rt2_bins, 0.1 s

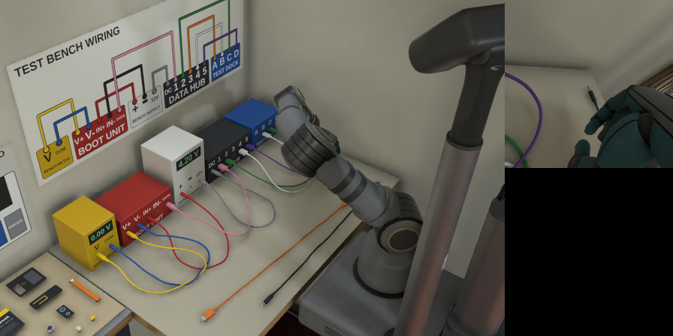R 363 -205 83, 6 -4 -100, -83 -55 -3, 3, tips 15 28 90, 15 51 92, 5 37 63. Base. Camera -226 906 995, 47 -64 -61, -80 -61 2

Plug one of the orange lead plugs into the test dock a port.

0 111 138 122 128 127 106 245 128 128 128 128 128 128 128 128 128 128 128 128
